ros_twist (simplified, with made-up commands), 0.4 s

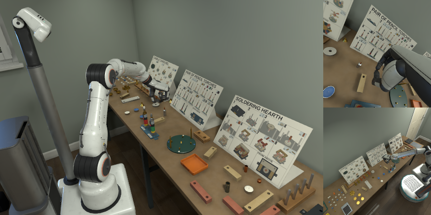R 507 540 151, 2 2 -100, 100 6 2, 0, tips 24 52 155, 26 79 157, 9 63 95, -14 59 85, -30 57 77. Base. Camera 153 -734 827, 24 85 -48, 95 -30 -7

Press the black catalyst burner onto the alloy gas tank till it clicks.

twist: {linear: {x: -0.145, y: -0.190, z: 0.073}, angular: {x: -0.01, y: 0.00, z: -0.08}}
gripper: {position: 0.000}
thumb: {thumb_x: 0.002, thumb_y: 0.003, thumb_z: -0.003}
index: {index_x: 0.000, index_y: 0.000, index_z: 0.000}
middle: {middle_x: 0.000, middle_y: 0.000, middle_z: 0.000}
ring: {ring_x: 0.000, ring_y: 0.000, ring_z: 0.000}
little: {little_x: 0.000, little_y: 0.000, little_z: 0.000}
cmd_vel: {linear: {x: 0.000, y: 0.000}, angular: {z: 0.000}}
